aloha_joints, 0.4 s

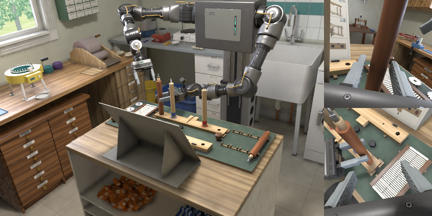R joints 101 66 -122 121 -26 -4 -97, 498 -276 202, 38 55 -74, 82 -57 0, 80. L joints 33 -4 -97 77 57 -23 -153, 515 -177 127, 85 -52 1, -52 -85 0, 43. Torso joints 881. Base. Camera 1664 754 826, -69 -56 -46, -59 80 -8
[0.570, -0.068, -1.686, 1.351, 0.997, -0.397, -2.675, 0.39, 1.757, 1.157, -2.135, 2.120, -0.457, -0.065, -1.702, 0.72, 0.881, 0.000, 0.000, 0.000]

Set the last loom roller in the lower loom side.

[0.550, 0.039, -1.758, 1.594, 1.106, -0.443, -2.812, 0.36, 1.756, 1.156, -2.135, 2.121, -0.456, -0.067, -1.701, 0.72, 0.881, 0.000, 0.000, 0.000]
